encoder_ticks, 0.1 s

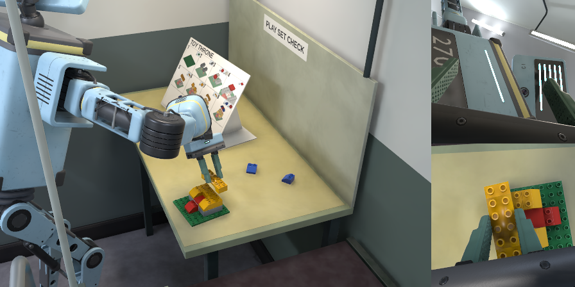R joints 89 93 -85 128 -121 99 142, 292 -542 99, -14 -51 -85, -97 25 0, 30. L joints -2 15 -2 133 135 -74 -134, 233 109 240, -4 -82 57, 63 42 65, 110. Torso joints 435. Base. Camera -590 -1353 987, 62 57 -54, 67 -74 0
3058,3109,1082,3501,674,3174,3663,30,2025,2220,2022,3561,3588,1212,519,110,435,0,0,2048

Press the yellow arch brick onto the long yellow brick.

3043,3112,1071,3510,678,3170,3715,0,2025,2220,2022,3561,3588,1212,519,110,435,0,0,2048
